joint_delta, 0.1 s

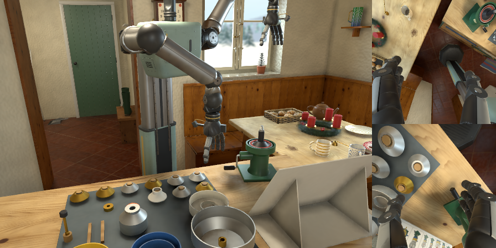R joints 95 22 -125 100 -56 0 52, 491 -117 132, 0 1 -100, -40 91 1, 118, tips 0 -72 145, 23 63 147, 0 64 147, -23 64 147. L joints 9 141 6 115 -78 52 -151, 364 430 566, 0 0 -100, 0 -100 0, 126, tips 0 76 145, 23 -74 147, 0 -74 147, -23 -74 147. Torso joints 922. Base. Camera 1230 -857 607, -74 60 -31, 63 77 -2

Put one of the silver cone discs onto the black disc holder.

R450560507517501444453486t500506500i500490500m500489500r500489500 L499499499501501498501500 T501 B500500500
